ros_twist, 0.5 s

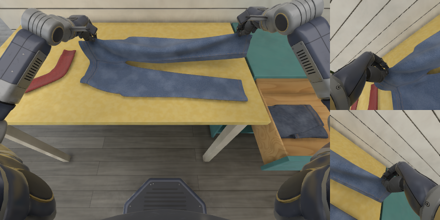R 651 -289 978, 34 0 -94, 94 0 34, 0, tips 17 49 121, 22 60 126, 4 53 124, -12 49 122, -28 52 109. L 666 293 945, 37 0 -93, -93 1 -37, 0, tips 17 -49 121, 22 -60 126, 3 -53 124, -12 -50 121, -27 -52 109. Base. Head 0 58. Camera 103 0 1313, 53 0 -85, 0 -100 0

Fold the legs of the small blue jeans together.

right_twist: {linear: {x: -0.058, y: 0.002, z: -0.057}, angular: {x: 0.00, y: -0.22, z: 0.00}}
right_gripper: {position: 0.000}
right_thumb: {thumb_x: 0.000, thumb_y: 0.000, thumb_z: 0.000}
right_index: {index_x: 0.000, index_y: 0.000, index_z: 0.000}
right_middle: {middle_x: 0.000, middle_y: 0.000, middle_z: 0.000}
right_ring: {ring_x: 0.000, ring_y: 0.000, ring_z: 0.000}
right_little: {little_x: 0.000, little_y: 0.000, little_z: 0.000}
left_twist: {linear: {x: -0.037, y: 0.003, z: -0.039}, angular: {x: 0.00, y: -0.19, z: 0.00}}
left_gripper: {position: 0.000}
left_thumb: {thumb_x: 0.000, thumb_y: 0.000, thumb_z: 0.000}
left_index: {index_x: 0.000, index_y: 0.000, index_z: 0.000}
left_middle: {middle_x: 0.000, middle_y: 0.000, middle_z: 0.000}
left_ring: {ring_x: 0.000, ring_y: 0.000, ring_z: 0.000}
left_little: {little_x: 0.000, little_y: 0.000, little_z: 0.000}
cmd_vel: {linear: {x: 0.000, y: 0.000}, angular: {z: 0.000}}
head: {pan: 0.00, tilt: 0.00}
